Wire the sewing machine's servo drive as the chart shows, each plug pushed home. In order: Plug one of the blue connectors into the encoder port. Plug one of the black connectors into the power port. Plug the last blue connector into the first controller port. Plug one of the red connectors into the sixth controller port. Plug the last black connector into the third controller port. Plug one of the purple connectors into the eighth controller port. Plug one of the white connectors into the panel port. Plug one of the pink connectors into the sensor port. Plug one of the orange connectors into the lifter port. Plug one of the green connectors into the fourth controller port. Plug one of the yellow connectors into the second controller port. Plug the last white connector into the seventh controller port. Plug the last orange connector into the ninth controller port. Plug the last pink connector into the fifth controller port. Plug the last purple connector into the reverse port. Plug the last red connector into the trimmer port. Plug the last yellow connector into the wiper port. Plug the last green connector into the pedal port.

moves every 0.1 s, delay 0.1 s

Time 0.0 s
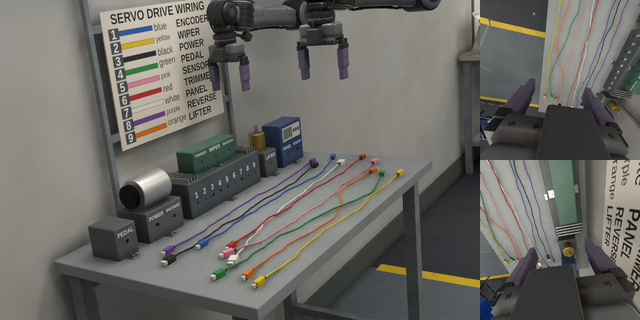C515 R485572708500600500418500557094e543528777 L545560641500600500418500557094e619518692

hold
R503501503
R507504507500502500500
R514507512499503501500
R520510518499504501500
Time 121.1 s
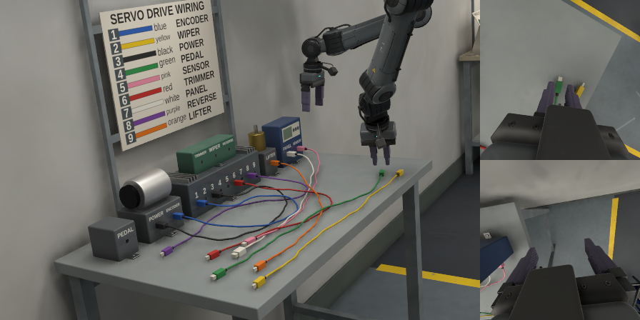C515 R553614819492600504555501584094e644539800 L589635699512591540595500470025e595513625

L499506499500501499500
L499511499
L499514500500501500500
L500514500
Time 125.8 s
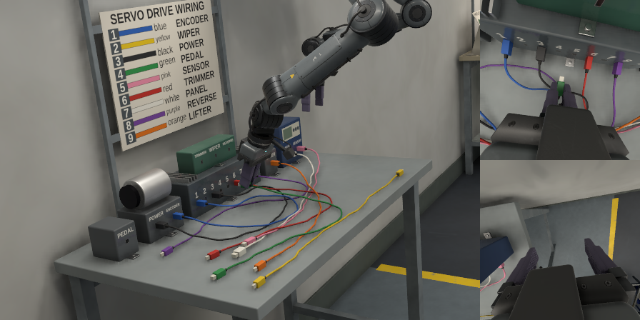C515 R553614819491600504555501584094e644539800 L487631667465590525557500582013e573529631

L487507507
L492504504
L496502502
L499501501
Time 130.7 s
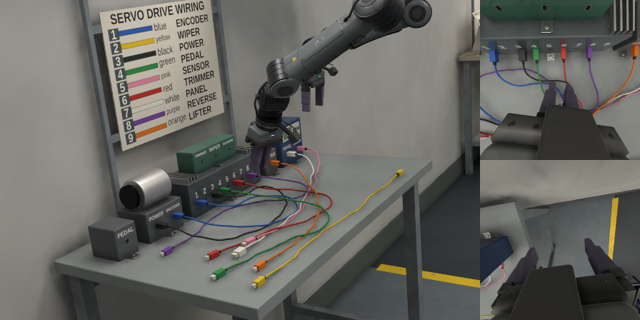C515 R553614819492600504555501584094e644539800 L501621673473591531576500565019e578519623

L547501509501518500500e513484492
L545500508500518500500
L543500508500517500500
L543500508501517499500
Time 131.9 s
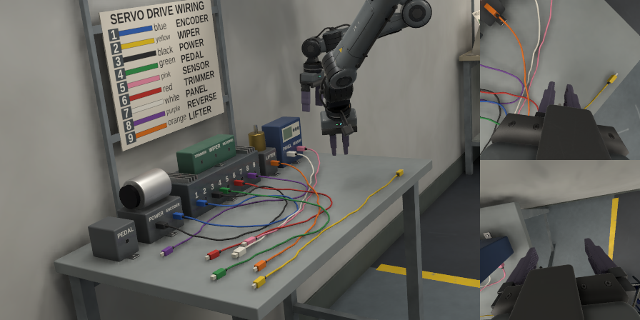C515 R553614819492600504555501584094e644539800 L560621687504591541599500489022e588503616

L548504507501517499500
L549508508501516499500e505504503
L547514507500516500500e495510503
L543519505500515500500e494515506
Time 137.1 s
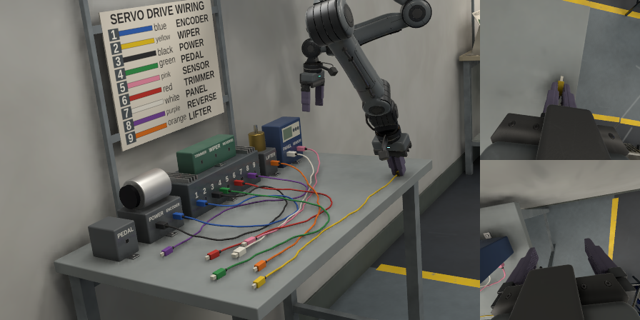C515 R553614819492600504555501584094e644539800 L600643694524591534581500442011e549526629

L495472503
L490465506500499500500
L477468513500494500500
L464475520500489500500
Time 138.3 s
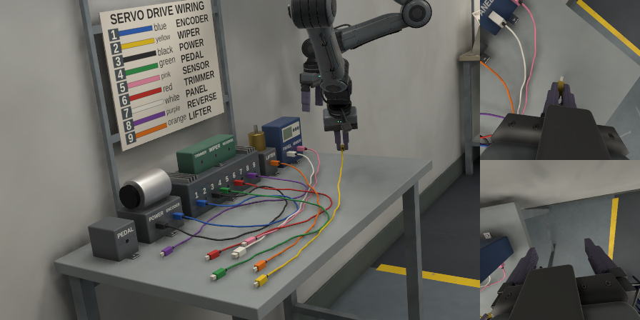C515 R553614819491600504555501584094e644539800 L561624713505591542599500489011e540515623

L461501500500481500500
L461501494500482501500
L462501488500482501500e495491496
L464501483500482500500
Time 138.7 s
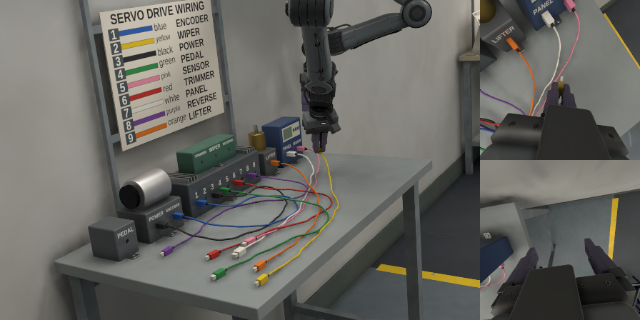C515 R553614819491600504555501584094e644539800 L543625712492591542598500518011e539514623

L466501478500482500500
L468501475500482500500
L470502471500482500500
L471502469500482500500
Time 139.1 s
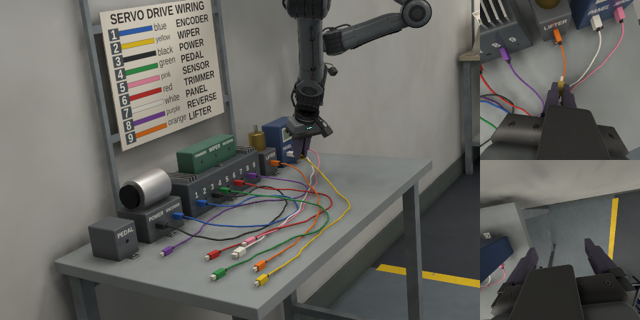C515 R553614819492600504555501584094e644539800 L528625702481591538589500545011e538509620

L470502467500482500500
L469502464499482500500
L467501461499482500500
L466502459500483501500
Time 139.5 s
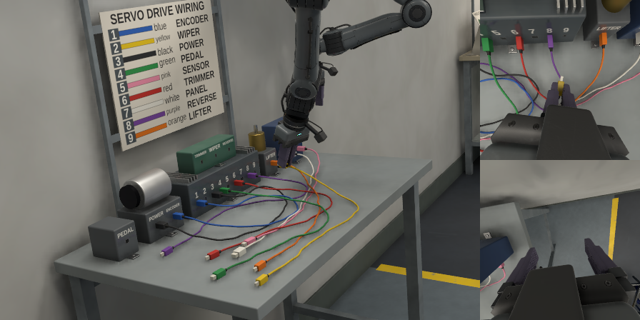C515 R553614819491600504555501584094e644539800 L515626687472591531573500568011e538503617

L465502459500487501500
L465502460500492500500
L462502460500496500500
L462504463
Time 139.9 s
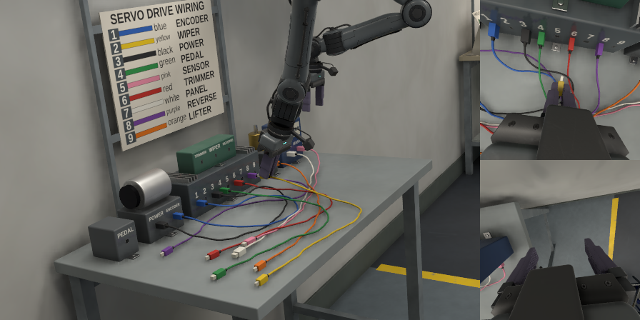C515 R553614819492600504555501584094e644539800 L501627667465591525558500581011e538498614

L459507471
L456510482e488510510
L459511495
L466511504
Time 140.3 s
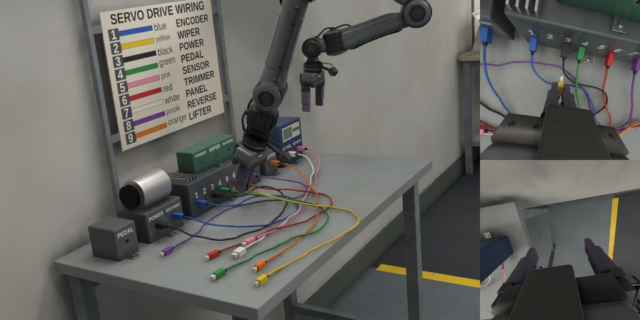C515 R553614819492600504555501584094e644539800 L483630653465590525557500582011e534499616

L477510507
L485506507
L491503505
L495502502
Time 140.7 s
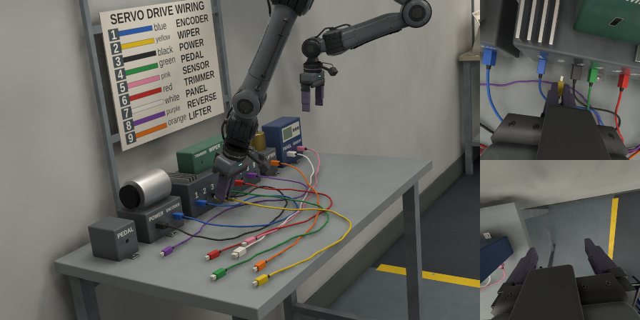C515 R553614819492600504555501584094e644539800 L472634655465591524557500582011e530505621

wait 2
L500500500
hold
L499500500
L496500500
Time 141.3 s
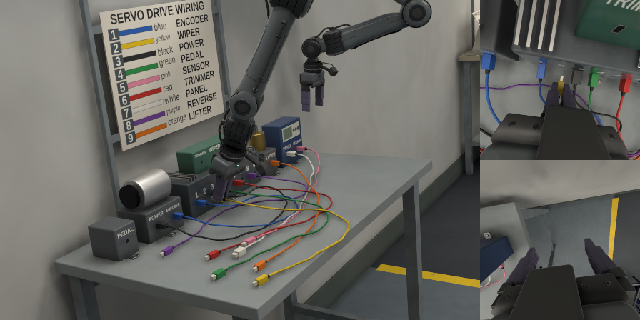C515 R553614819492600504555501584094e644539800 L470635656465591524557500582011e529506622

L493501501500499499500
L492501502
L493500504
L493500504
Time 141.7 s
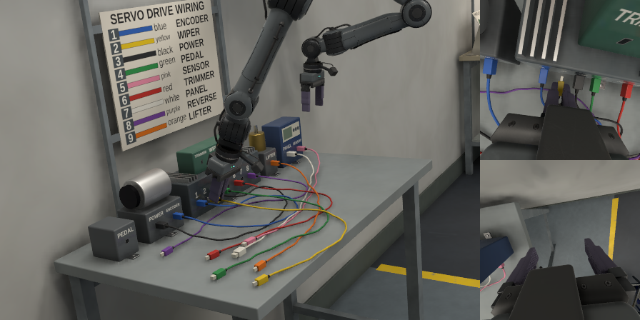C515 R553614819491600504555501584094e644539800 L467635656466591524556500583011e528507623

L494500505
L494499505
L493498505
L492498506
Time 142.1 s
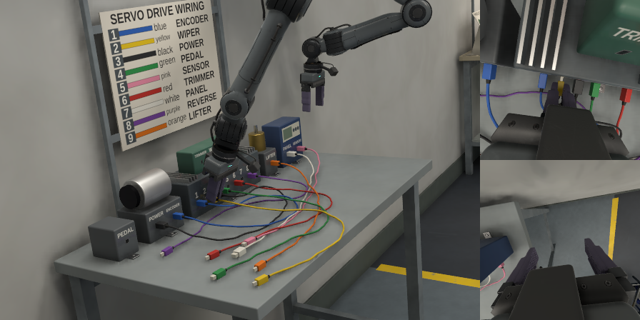C515 R553614818492600504555501584094e644538800 L466635657467591524557499582011e527508624

hold
L492498506501500502500
hold
hold
L492499506502500503500
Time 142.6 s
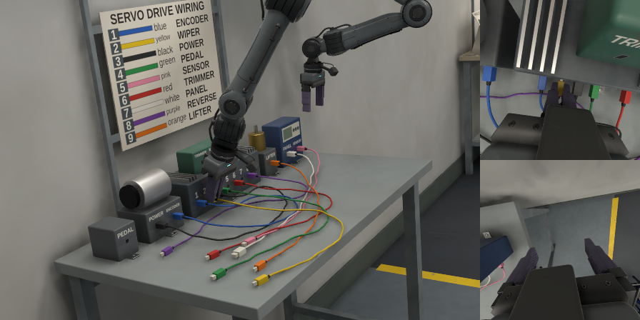C515 R554614818492600504555501584094e644539800 L465635658467591523557500582011e527508625

L490500507503500504500
L488500509503500504500
L486499510
L486499510502499503500
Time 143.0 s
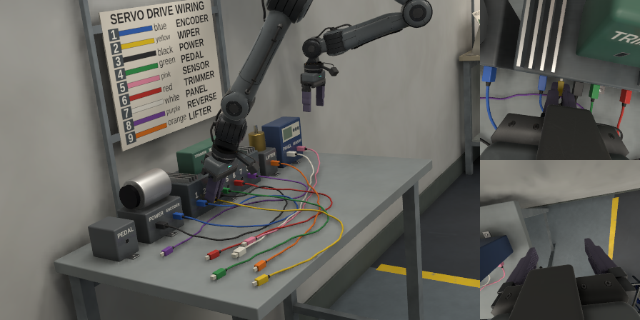C515 R554614818492600504555501584094e644538800 L465635658465590525557500582011e527509625

L488499509
L495500503500499500500
L500500500499500499500
L501500499
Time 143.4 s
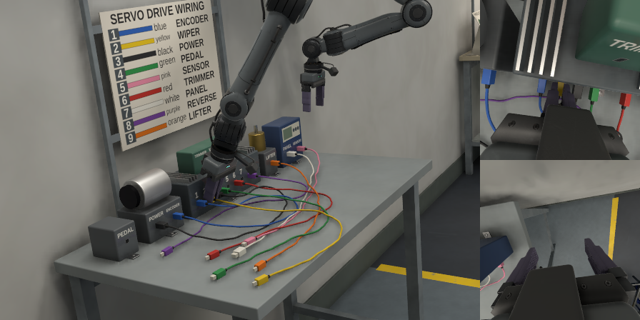C515 R554614818492600504555501584094e644539800 L464635658465590524557500582011e527509625

L501500499500500500500
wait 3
L501500499500500500510
L501500499500500500506
hold
hold
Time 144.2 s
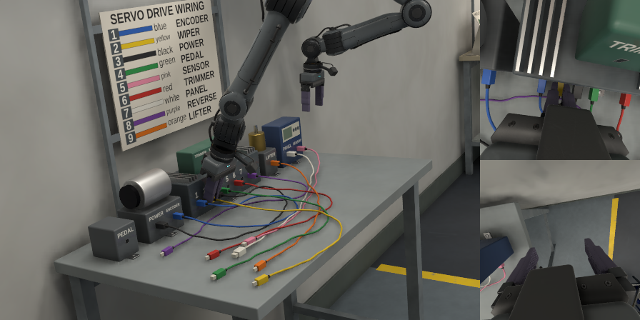C515 R553614819491600504555501584094e644539800 L464635658465591524557500582011e527509625

hold
hold
L500499500
L503494498
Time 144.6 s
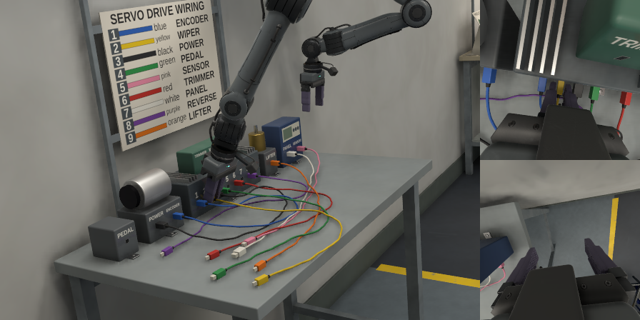C515 R553614819492600504555501584094e644538800 L464635658465591524557500582017e527509625

L507488494500499500500
L511482487500496500500
L513478482500493500503
L511482475500488500500
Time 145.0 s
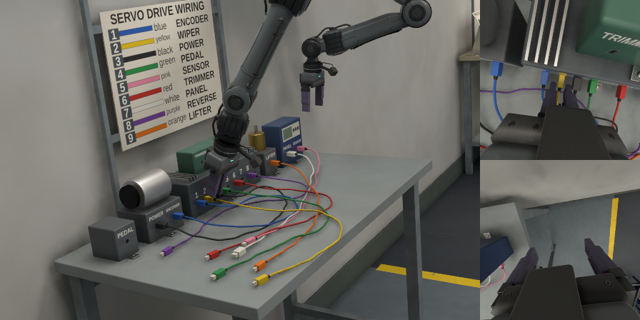C515 R553614819492600504555501584094e644539800 L467630655465591523554500584017e529504621

L508488471500484500505
L506493469500483500500
L504496470500483500500
L503498471500483500500
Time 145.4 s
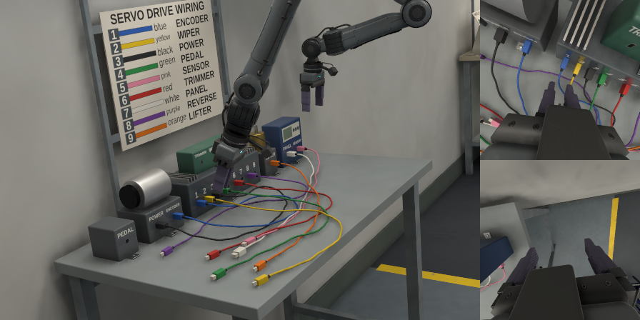C515 R553614819492600504555501584094e644539800 L472624643461591514534500594022e533495615

L503499472500483500503
L502500472500482500500
L502500473500482500500
L502500474500483500500
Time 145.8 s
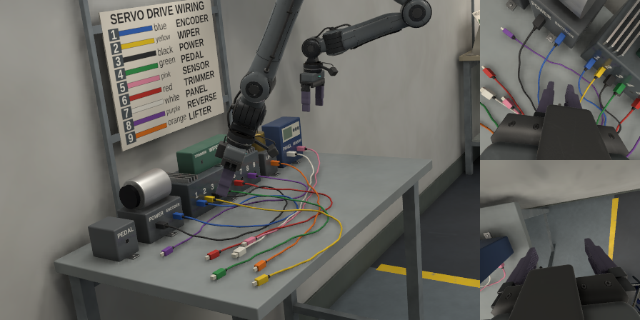C515 R553614819492600504555501584094e644539800 L474624630458591503508500600025e535493613

L503500474500483500503
L503500474500483500500
L502500474500483500500
L502500474500482500500
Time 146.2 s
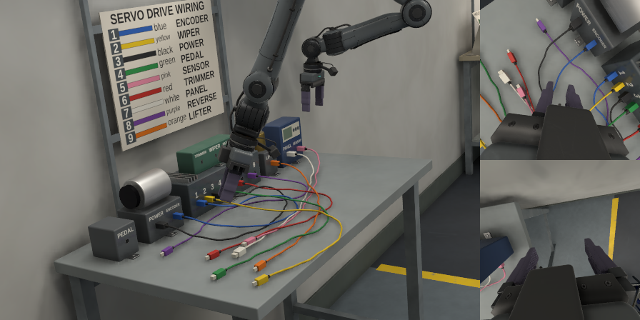C515 R553614819492600504555501584094e644539800 L476624619459591492481500598028e536492613

L503501474499482500500
L504502473499483500500
L503502474500483500500e498501501
L504504472500483500500e497503502
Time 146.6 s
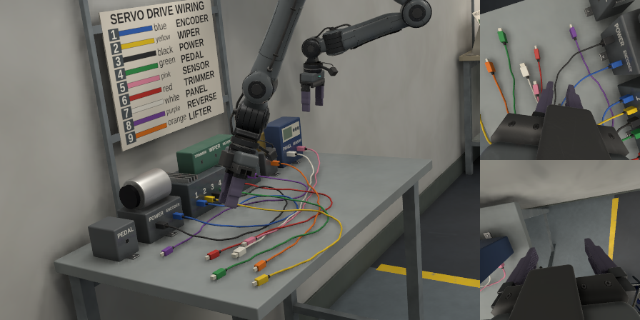C515 R553614819492600504555501584094e644539800 L478624607462591481455500589028e537492613

L503506472500483500500
L505510472500483500500
L505513473500483500500
L505514476500486500500
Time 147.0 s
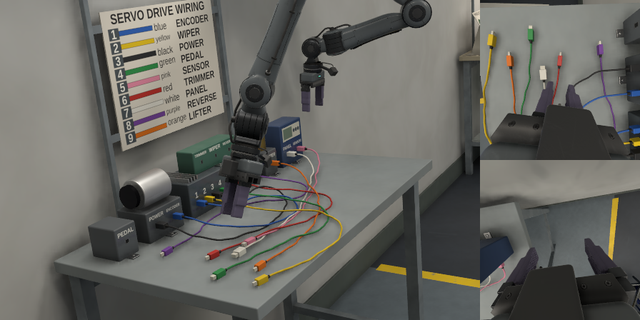C515 R553614819491600504555501584094e644539800 L480627594469591472433500574028e536495614

L504515481499489500500
L503514486499492500500
L502511491500496500500
L501507494
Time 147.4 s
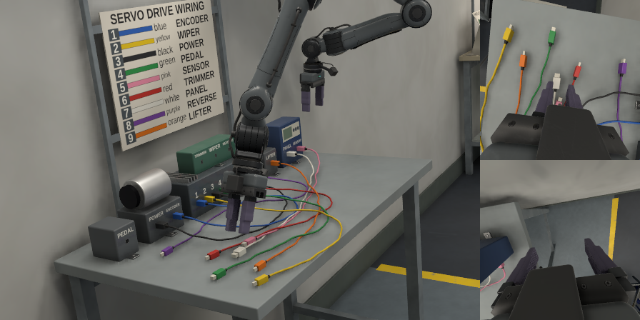C515 R553614819492600504555501584094e644539800 L483633586474591466421500561028e536503617

L500503497
L500502499
hold
L500500500
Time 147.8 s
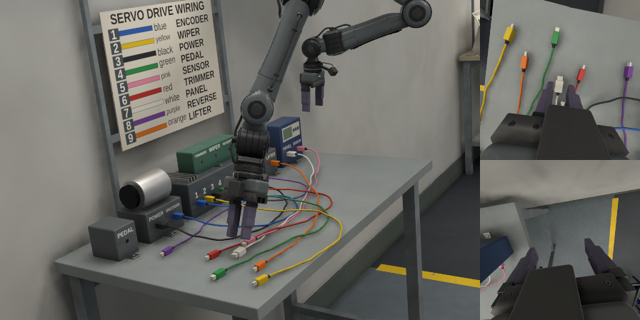C515 R553614819492600504555501584094e644539800 L483636584475591466420500560028e536506619

hold
L500500500500499500500
L500505500
L500511500500499500500
L500514501500499500500
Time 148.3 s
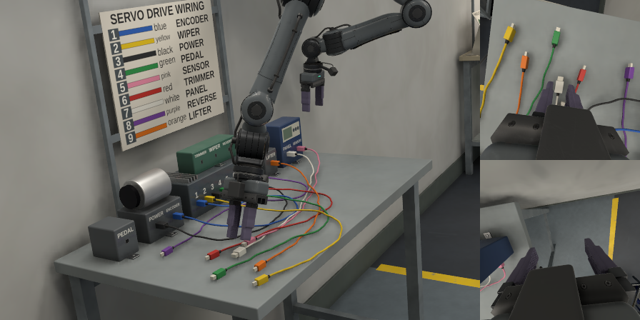C515 R553614819491600504555501584094e644539800 L483636584475591466420500559028e536507619

L500514501500499500500
L500511500
L500507500
L500503500
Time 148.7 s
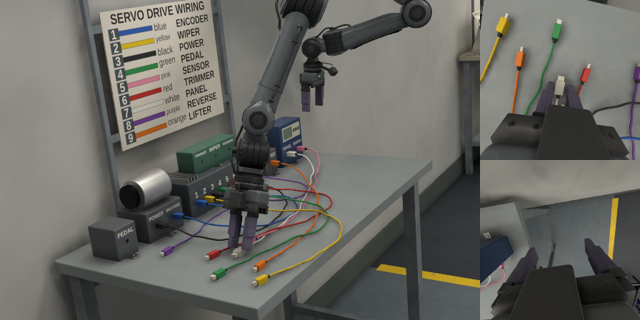C515 R553614819492600504555501584094e644539800 L483642584475591466419500558028e535514624

hold
hold
L500500500500500500472
hold
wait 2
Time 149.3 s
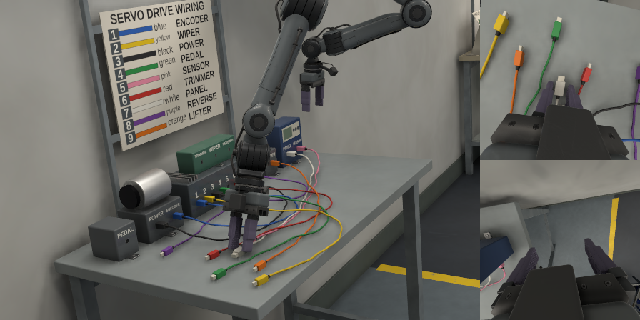C515 R553614819492600504555501584094e644539800 L483643584475591466419500558028e535514624

hold
hold
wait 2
L501493501
L501484503500501500500
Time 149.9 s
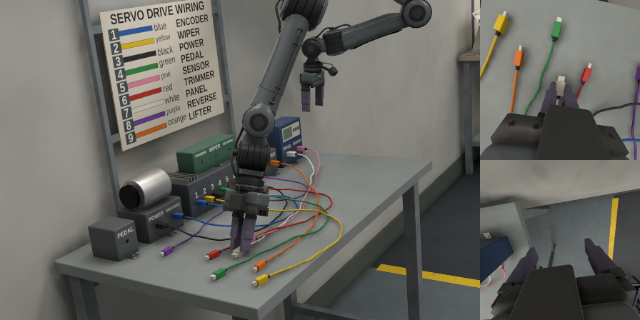C515 R553614819492600504555501584094e644539800 L483643584475591466419500558017e535514624

L500473505500504500500
L501466512500509500500
L506467525500513500500
L511474538500516500500
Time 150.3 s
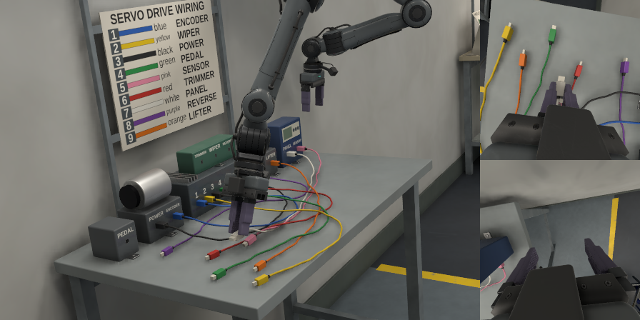C515 R553614819491600504555501584094e644539800 L483632587473590467423500564017e537501616

L513486544501518500500
L513495544501518500500
L513499543500518500500
L513501542500518500500
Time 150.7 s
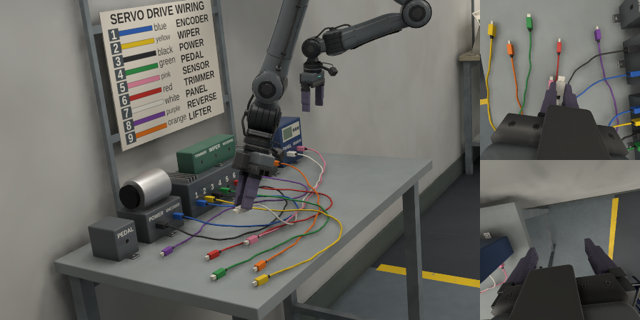C515 R553614819492600504555501584094e644539800 L487624605465591475442500582017e538490611

L513502541500518500500
L512502540500518500500
L512502539500518500500e498503502
L512502538501518500500
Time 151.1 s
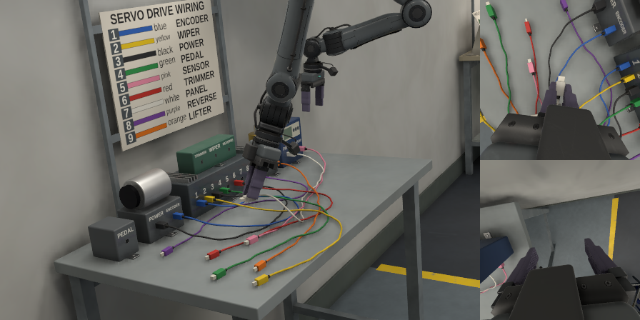C515 R553614819492600504555501584094e644539800 L492625624460590486467500594017e539490611

L511501538501518500500
L513502538500518500500
L512501538500518500500
L513501539500518500500
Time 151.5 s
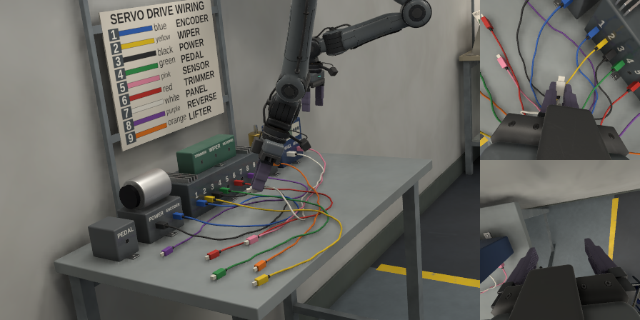C515 R553614819492600504555501584094e644538800 L496625642458591498495500600017e539493612

L513502540500518500500
L514502541500518500500
L512503543501517500500
L509504545501517500500
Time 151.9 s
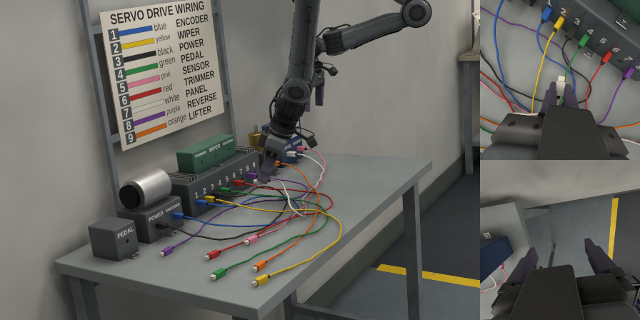C515 R553614819492600504555501584094e644538800 L501626660459591509523501597017e539497614

L503508548500518500500
L497511547500517499500
L491512540500513499500
L487511530500510500500e489518516
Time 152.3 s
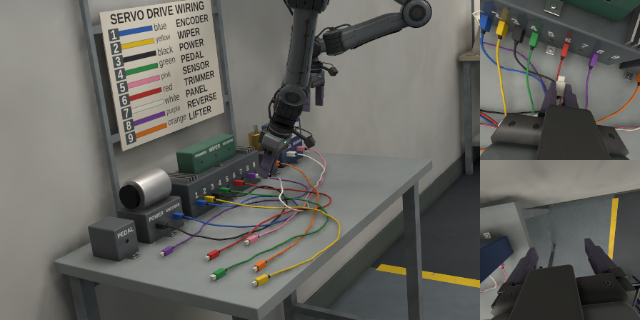C515 R553614819492600504555501584094e644538800 L502630681463591520548500588017e537507619

L487509520500506500500
L490507512
L495505507
L497502503500500500500
